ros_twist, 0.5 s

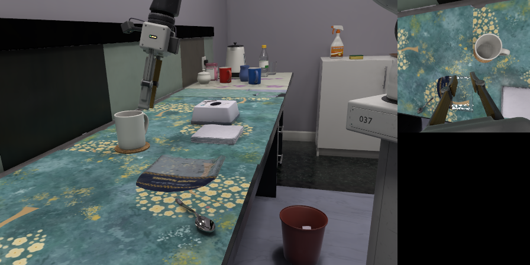R 617 -311 151, 27 -1 -96, -54 -83 -15, 38. Camera 868 456 300, -43 -85 -28, -88 46 -4

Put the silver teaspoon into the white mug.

twist: {linear: {x: 0.030, y: 0.229, z: -0.031}, angular: {x: 0.34, y: 0.16, z: -0.83}}
gripper: {position: 0.022}
